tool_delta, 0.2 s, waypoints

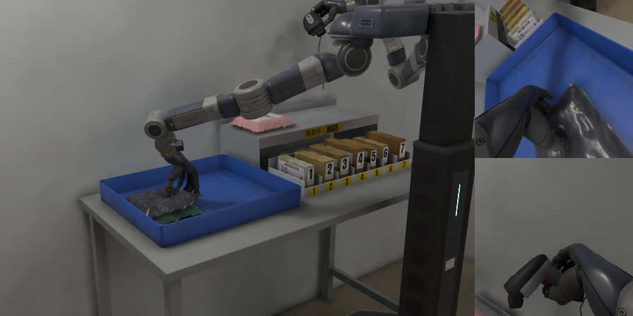R 298 124 2121, -69 73 2, -55 -54 64, 37, tips 15 17 124, 21 70 125, 4 70 125, -12 69 122, -28 67 109. L -179 603 1536, -20 97 -14, -80 -24 -55, 69, tips 15 0 124, 21 -103 125, 4 -64 126, -13 -69 122, -28 -58 109. Base. Camera 1461, 0 30 95, 100 1 0

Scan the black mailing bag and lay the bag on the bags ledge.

R500500500500500500485t501529493i500485496m500492497r500495499l500500500 L500500501500500500495t500497500i500499500m500507499r500506499l501506500 B500500500
